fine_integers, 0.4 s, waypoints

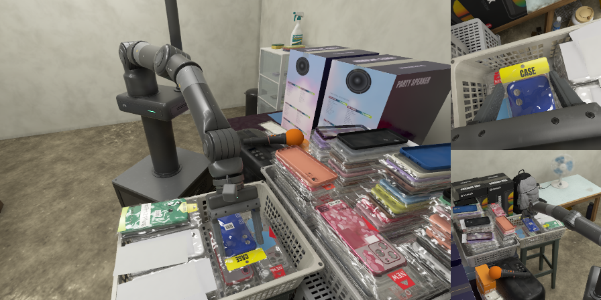R 559 777 276, 40 41 -82, 72 -70 1, 79. Camera 840 898 715, -74 -40 -53, -46 89 -3
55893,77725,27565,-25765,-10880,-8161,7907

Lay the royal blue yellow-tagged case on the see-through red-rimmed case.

56142,77431,22981,-25745,-10895,-8159,7329
